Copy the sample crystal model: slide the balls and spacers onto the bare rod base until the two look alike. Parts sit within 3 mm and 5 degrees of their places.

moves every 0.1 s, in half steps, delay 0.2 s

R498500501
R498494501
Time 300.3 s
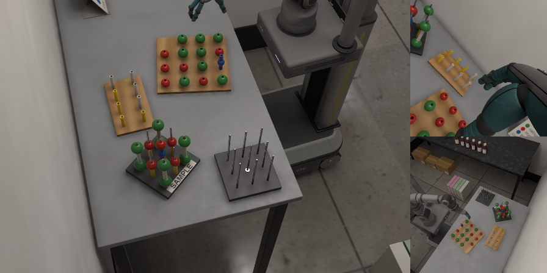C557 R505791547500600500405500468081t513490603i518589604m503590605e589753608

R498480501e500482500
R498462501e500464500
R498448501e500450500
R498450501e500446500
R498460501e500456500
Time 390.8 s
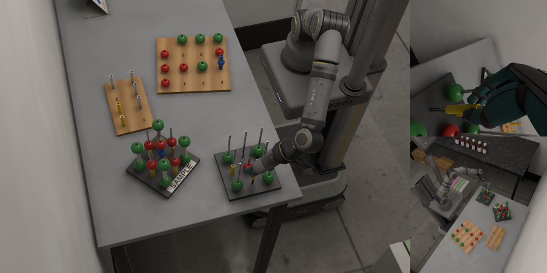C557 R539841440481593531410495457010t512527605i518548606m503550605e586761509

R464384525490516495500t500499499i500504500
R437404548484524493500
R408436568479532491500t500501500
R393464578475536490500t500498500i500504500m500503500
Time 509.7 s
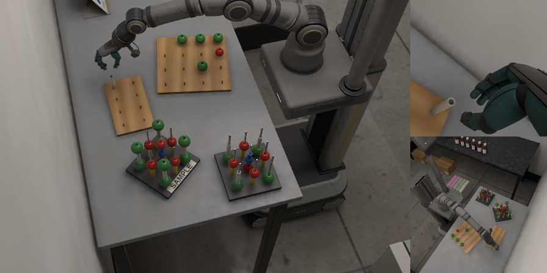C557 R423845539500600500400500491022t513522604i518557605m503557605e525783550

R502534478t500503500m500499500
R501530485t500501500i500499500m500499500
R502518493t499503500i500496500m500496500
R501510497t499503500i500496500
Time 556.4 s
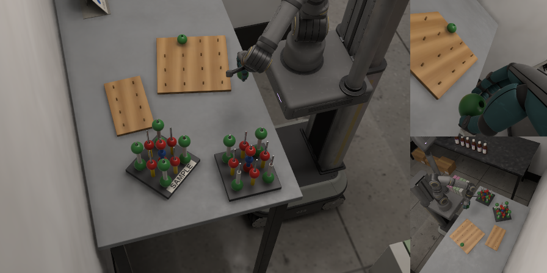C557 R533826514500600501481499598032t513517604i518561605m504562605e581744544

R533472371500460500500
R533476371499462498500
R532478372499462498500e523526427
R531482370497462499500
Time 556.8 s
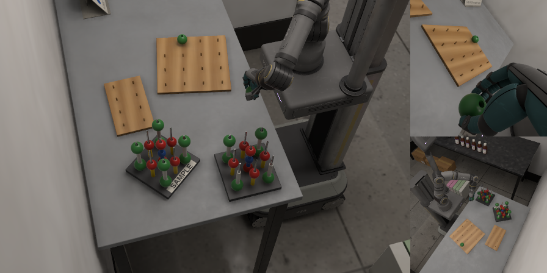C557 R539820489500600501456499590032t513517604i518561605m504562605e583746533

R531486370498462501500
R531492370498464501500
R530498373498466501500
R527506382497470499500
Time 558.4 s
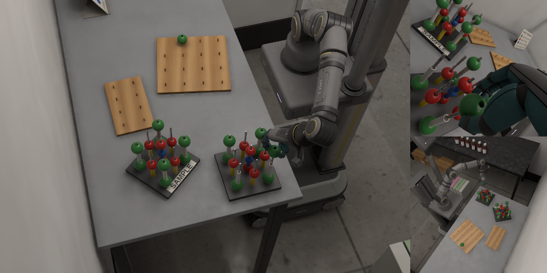C557 R551822443500600499423501564032t513517604i518561605m504562605e588764506

R499530503
R497544503
R499554503
R498554501
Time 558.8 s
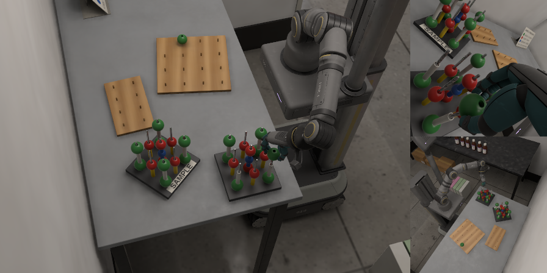C557 R550827444500600499423501564032t513517604i518561605m504562605e588765505

R498542501
R498526501
hold
hold
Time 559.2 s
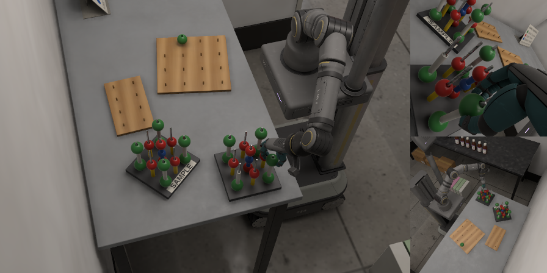C557 R551835443500600499423501564032t512517604i518561605m504562605e589767503

hold
Rt501510499i500493499m500496499
R498494501t500503500i500498500m500499500
R499480503t500499500i500501500m500501500
R496464506t500499500i500501500m500501500
R488444524t500498500i500502500m500502500
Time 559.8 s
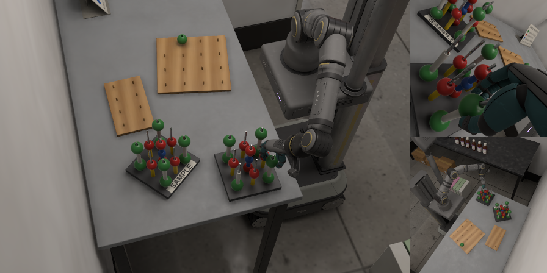C557 R551835443500600499423501564033t512516605i518562605m503562605e589767503

R478434547t500498500i500502500m500503500
R465440580500504500500t500497500i500504500m500504500
R453458606500506500500
R445478622502510499500
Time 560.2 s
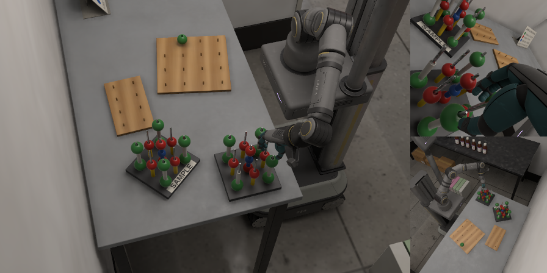C557 R547824452500600498424501565040t512513605i518565605m503566605e588760510

R441492628502512499500t501498500i500502500m500501500
R441502630503514501500t501497500i500503500m500502500
R441508630503516501500m500502500
R442512632502516499500m500502500
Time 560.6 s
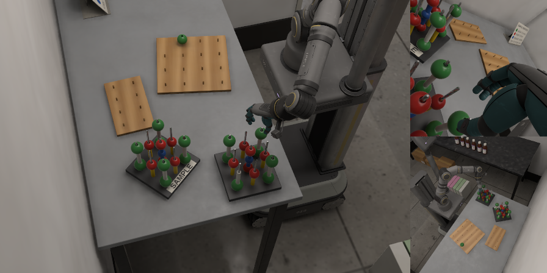C557 R538822471500600499428501569044t513512605i518568605m503568605e585750525

R441514630502518499500
R442516632500518500500t500499500
R443520629500518500500
R443522629502518499500
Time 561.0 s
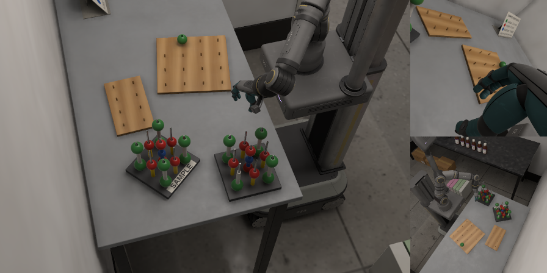C557 R528825496500600499436501577047t513510605i518569605m503569605e582745538

R442524628502518499500
R442524628502518499500
R442526628501518502500
R444528627501518502500
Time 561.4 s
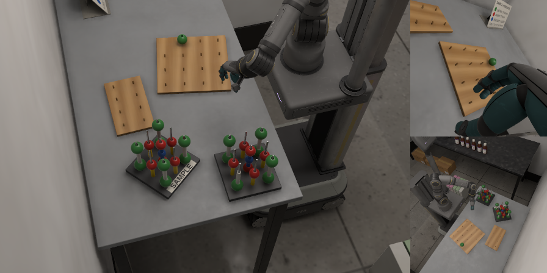C557 R518829517500600499444501583047t513509605i518569605m503569605e580744548

R444530627501518502500
R444530627502518499500
R444532627502518499500
R444532627502516499500
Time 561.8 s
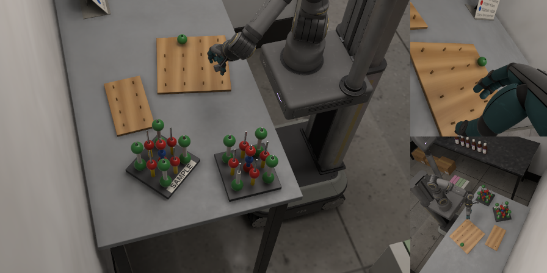C557 R509834539500600499454501589047t513509605i518569605m503569605e579744551

R444534625501516502500e470508451
R444536625501516502500
R441536624501516502500
R442538626501516502500
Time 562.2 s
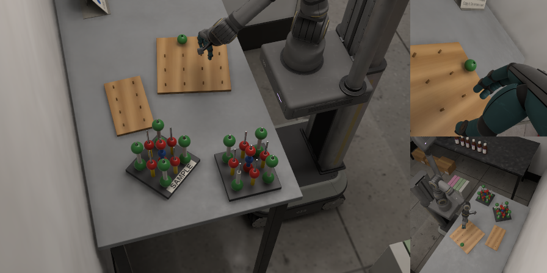C557 R501840557501600499461501592047t513509605i518569605m503569605e574745544

R443540623501514502500
R446540615501512502500
R452540602501510502500
R462534579501508502500
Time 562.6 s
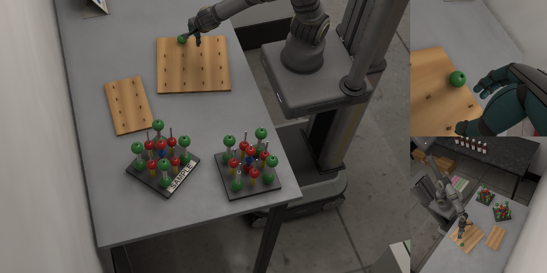C557 R491847580501600499470501596047t513509605i518569605m503569605e561751536

R472526556501506502500
R484514530
hold
hold
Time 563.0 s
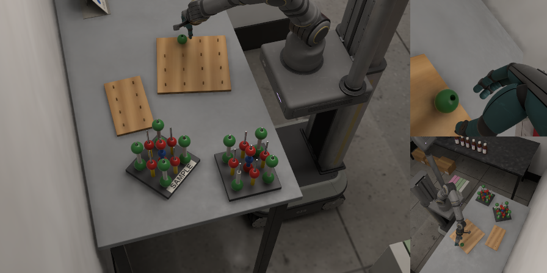C557 R487851589500600500474501597047t513509605i518569605m503569605e551756537

hold
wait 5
R493508498
R488518496
R481530495
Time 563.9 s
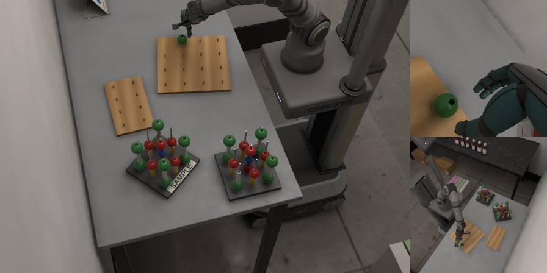C557 R486852590500600500474500596047t513509605i518569605m503569605e550756536

R478536493
R481538495
R483536496t500501500
R488530496t500505500i500497500m500498500
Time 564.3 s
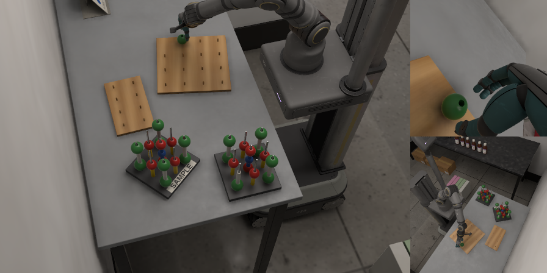C557 R483856589500600500474500596047t513509605i518569605m503569605e546760535

R491522499t500502500i500498500
R496514500t500505500i500495500m500495500
Rt500504500i500495500m500495500
Rt500504500i500495500m500495500
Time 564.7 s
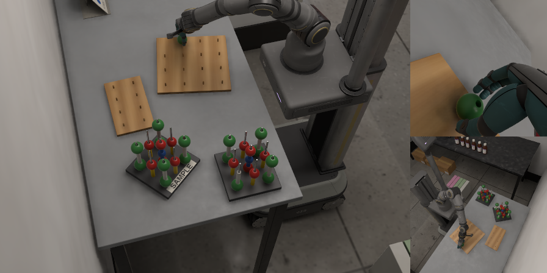C557 R481861588500600500474500597043t513512605i518567605m503568605e542763534

Rt500504500i500495500m500495500
Rt500504500i500495500m500495500
Rt500499500i500499500m500495500
Rt500504499i500498499m500499499
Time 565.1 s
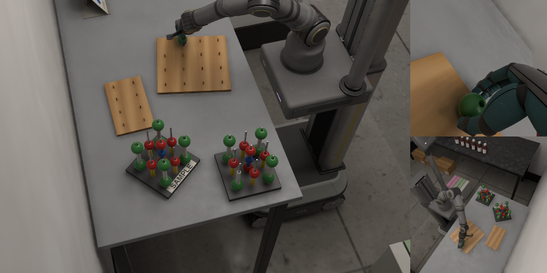C557 R481862588500600500474500596034t513515605i518562606m503562606e542763534

R498498501t500510498i500495499m500498499
R500484500t501516497i499491498m500497498
R501466497
R507448478i499491498m501494498
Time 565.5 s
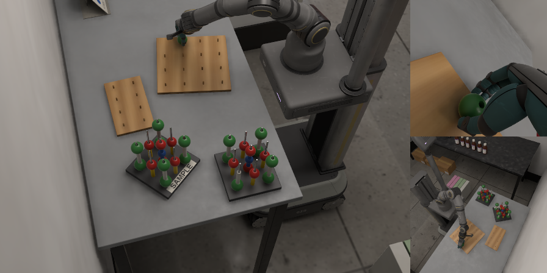C557 R481861588500600500474500596032t513517604i518561605m503561605e543763534

R513436456m501494499
R522434423500496500500
R530438400502490499500m500495499
R536444383501484497500
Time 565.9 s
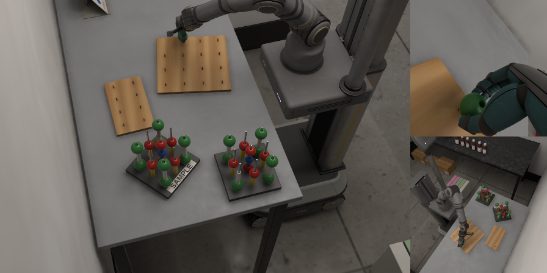C557 R483852582499600500473500596031t513517605i518561605m504561605e551757533

R538448378499480498500
R539450373499476498500
R539454373499472498500
R539456373500470500500
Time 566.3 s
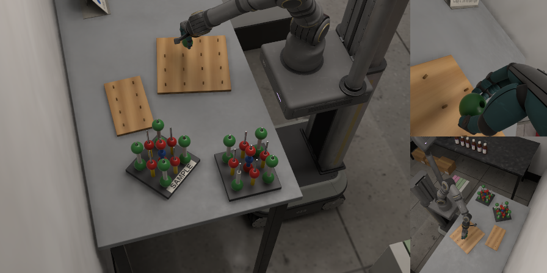C557 R489842561500600500463500593031t513517605i518561605m503561605e565750533

R538456371500470500500
R538458371499468498500
R538458371499468498500
R538460371499468498500
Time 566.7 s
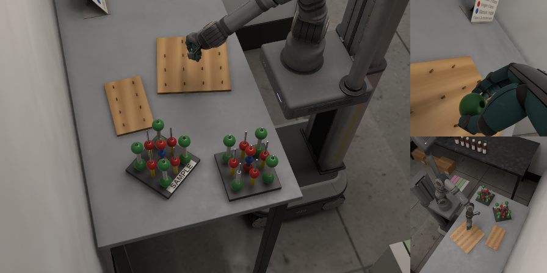C557 R496835539499600500447500585031t513517605i518561605m503561605e575746539

R540462371500468500500
R540464371500466500500
R539466369499466498500
R539468369499466498500
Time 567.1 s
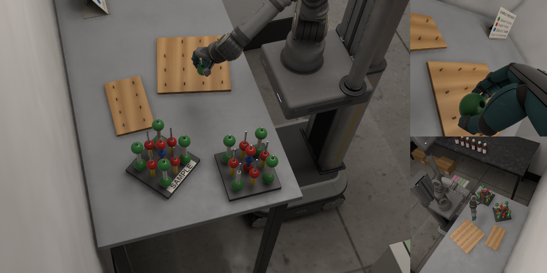C557 R502829520499600500434499575031t513517605i518561605m503561605e578745541

R539470369499466498500
R539472369500466500500
R540472371500466500500
R539476369497468499500
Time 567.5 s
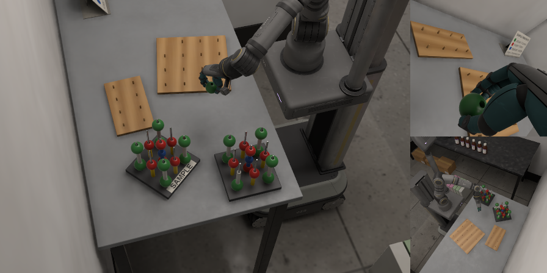C557 R508823497500600500420500560031t513517605i518561605m503561605e580746536

R539478369497468499500
R540482366497468499500
R541486368500468500500
R539492369500470500500
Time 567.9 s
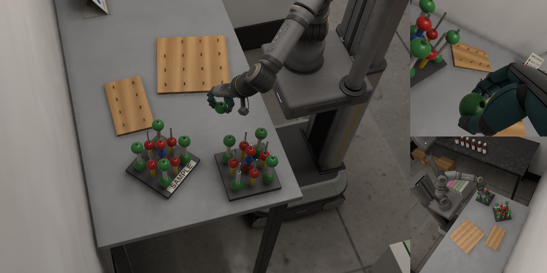C557 R516819472500600500409500541031t513517605i518561605m503561605e581749527

R537498370498472501500
R536506379497476499500
R533512393497478499500
R524516418498484501500
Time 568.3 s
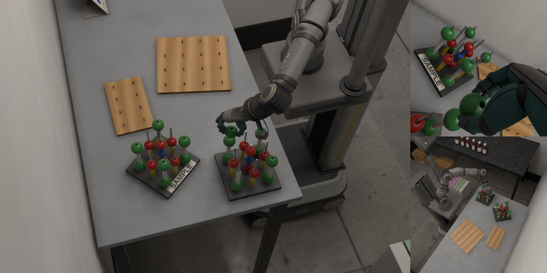C557 R522818452500600501404500527031t513517605i518561605m503561605e582756515

R516514442498488501500
R507510469
R503504486
hold
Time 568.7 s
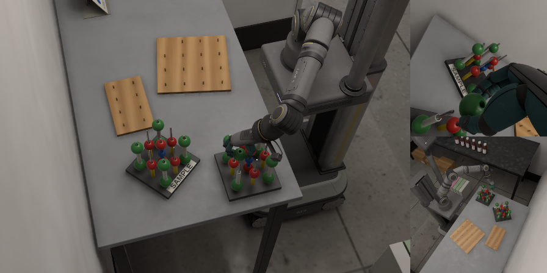C557 R527821437500600500402500518031t513517605i518561605m503561605e581762508

hold
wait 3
R497498503
hold
R498498505
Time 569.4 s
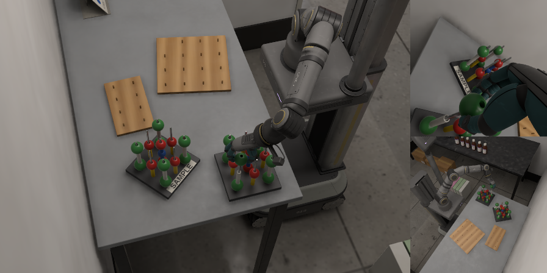C557 R527821437500600500402500517031t513517605i518561605m503561605e581762508

hold
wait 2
R498502501500500496500
R498504501502498493500
R496512501502498493500
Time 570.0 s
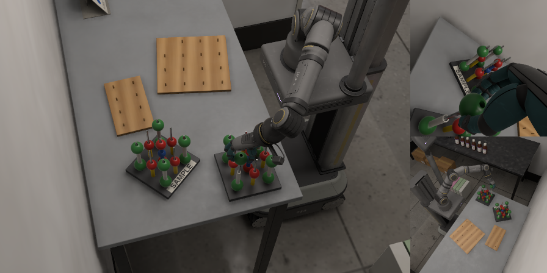C557 R527821437500600500402500517031t513517605i518561605m503561605e581762508

R497516503t500514497
R499524503
R501530502
R501544502
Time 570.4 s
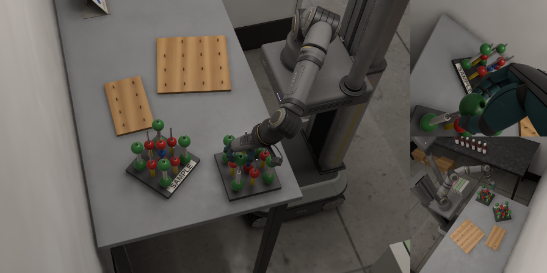C557 R526823437503600501401503517031t513517605i518561605m503561605e580762507

R499554503
R499552503
R499544503
R498526501
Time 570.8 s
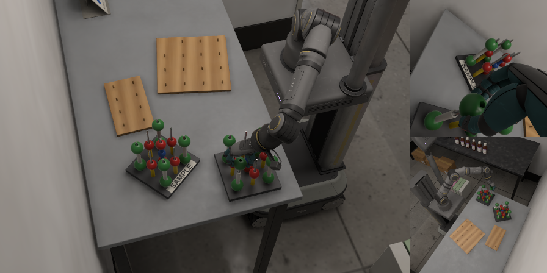C557 R527832437503600501401503517031t512517604i518561605m503561605e580764506

hold
hold
hold
R499498503t500510498i500493499m500496499
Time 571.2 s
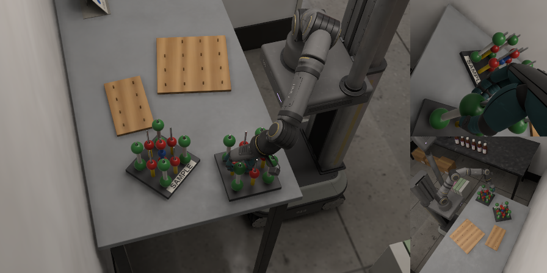C557 R527836437503600501401503517031t512517604i518561605m503561605e580765505

R499494503t500504500i500498500m500499500
R499482503t500499500i500501500m500501500
R498468505t500499500i500501500m500501500
R499450524t500498500i500502500m500502500
R501436547t500498500i500502500m500503500
